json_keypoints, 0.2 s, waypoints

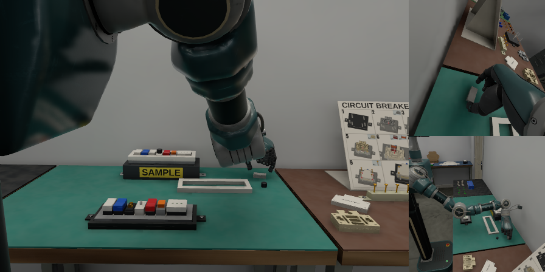R 659 -372 34, 17 -5 -98, -28 -96 0, 33, tips 15 14 125, 15 80 126, 6 44 74, -10 40 66, -21 40 60. Base. Camera -224 -176 309, 98 -1 -19, -1 -100 2
{"arm": {"points": [638.2, -365.9, 152.2, 665.8, -346.4, 34.1, 651.2, -397.2, 34.1], "thumb": [15.3, 13.8, 124.5], "index": [14.9, 79.8, 125.6], "middle": [5.9, 43.5, 73.8], "ring": [-9.7, 40.1, 66.2], "little": [-21.1, 39.5, 59.5]}, "base": [0.0, 0.0, 0.000]}

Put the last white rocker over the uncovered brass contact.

{"arm": {"points": [636.9, -365.2, 142.2, 664.2, -345.4, 24.1, 650.1, -396.2, 24.1], "thumb": [15.9, 14.0, 124.3], "index": [14.9, 80.0, 125.6], "middle": [5.8, 43.7, 74.0], "little": [-20.8, 39.5, 59.7]}, "base": [-0.1, 0.0, 0.000]}
